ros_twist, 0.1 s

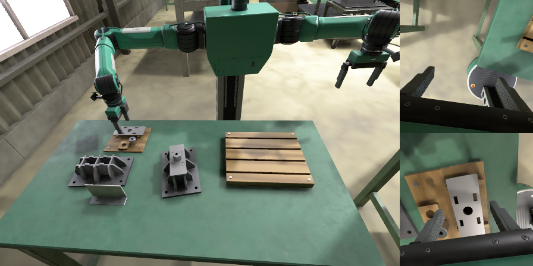R 405 -565 884, -1 0 -100, -99 11 1, 82. L 450 384 1049, -1 0 -100, 0 -100 0, 110. Base. Camera 1129 -200 1476, -73 -2 -68, 3 100 -6

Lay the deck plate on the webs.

right_twist: {linear: {x: 0.000, y: 0.000, z: 0.000}, angular: {x: 0.00, y: 0.00, z: 0.00}}
right_gripper: {position: 0.082}
left_twist: {linear: {x: 0.000, y: 0.000, z: 0.000}, angular: {x: 0.00, y: 0.00, z: 0.00}}
left_gripper: {position: 0.110}
cmd_vel: {linear: {x: 0.000, y: 0.000}, angular: {z: 0.00}}
